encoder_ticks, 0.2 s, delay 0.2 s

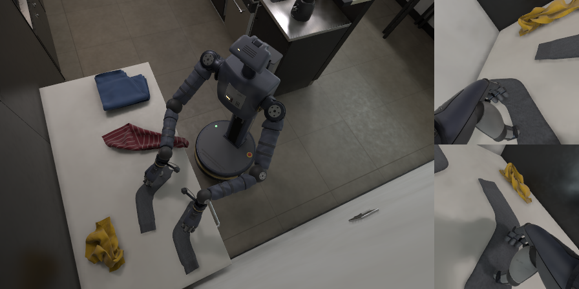R joints 51 7 -51 65 17 -68 42, 687 -43 796, 2 0 -100, 100 3 2, 65, tips 15 7 124, 21 87 126, 4 87 125, -13 87 122, -27 89 109. L joints 56 28 -50 66 29 -67 43, 721 256 833, 2 0 -100, -97 -23 -1, 64, tips 15 -7 124, 21 -86 126, 4 -87 125, -13 -87 122, -27 -89 109. Torso joints 660. Base. Camera 874 382 2252, -38 -20 -90, -67 74 11
2631,2131,1471,2786,2240,1279,2523,65,15,7,124,21,87,126,4,87,125,-13,87,122,-27,89,109,2687,2361,1483,2795,2378,1287,2533,64,15,-7,124,21,-86,126,4,-87,125,-13,-87,122,-27,-89,109,660,0,0,2048

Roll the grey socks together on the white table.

2567,2144,1466,2921,2158,1160,2649,66,15,7,124,21,87,126,3,87,125,-13,86,122,-27,89,109,2687,2361,1483,2794,2378,1287,2533,64,15,-7,124,21,-86,126,4,-87,125,-12,-87,122,-27,-89,109,660,0,0,2048
